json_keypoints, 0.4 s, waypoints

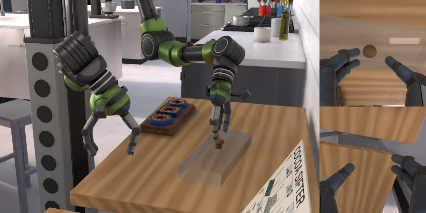R 290 -473 967, 0 1 -100, -96 -26 0, 68, tips 0 -43 145, 12 42 147, -12 42 147. L 491 -145 918, 0 0 -100, -12 -99 0, 46, tips 0 32 146, 12 -31 146, -12 -31 146. Base. Camera 653 -1268 1336, -28 91 -29, 96 30 0
{"right": {"points": [290.4, -473.6, 1086.7, 332.8, -461.1, 966.7, 247.5, -484.3, 966.7], "thumb": [0.0, -43.3, 145.4], "index": [11.5, 42.1, 146.5], "middle": [-11.5, 42.2, 146.5]}, "left": {"points": [490.7, -145.9, 1038.5, 486.8, -178.0, 918.4, 494.8, -112.8, 918.6], "thumb": [0.0, 31.8, 145.6], "index": [11.5, -30.9, 146.3], "middle": [-11.5, -30.9, 146.1]}, "base": [0.0, 0.0, 0.000]}

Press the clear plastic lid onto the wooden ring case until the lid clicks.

{"right": {"points": [290.7, -473.8, 1086.5, 333.3, -461.2, 966.6, 247.5, -484.6, 966.5], "thumb": [0.0, -43.6, 145.4], "index": [11.5, 42.9, 146.5], "middle": [-11.5, 42.5, 146.6]}, "left": {"points": [493.0, -142.5, 1010.4, 489.1, -174.9, 890.3, 497.1, -109.2, 890.6], "thumb": [0.0, 32.1, 145.6], "index": [11.5, -31.3, 146.4], "middle": [-11.5, -31.3, 146.1]}, "base": [0.0, -0.1, 0.000]}
